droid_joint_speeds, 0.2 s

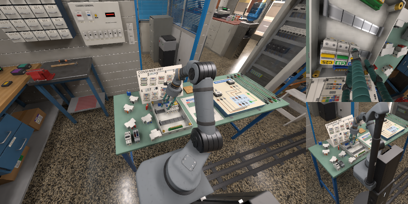R joints 63 -53 36 96 3 60 84, 524 -128 76, 2 25 -97, -86 50 12, 53. Torso joints 761. Base. Camera 12 145 734, 65 -21 -73, -30 -95 0

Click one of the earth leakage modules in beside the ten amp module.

[0.00, 0.00, 0.04, 0.01, 0.03, -0.06, 0.00, 0.69, -0.001, 0.000, 0.000, 0.00]
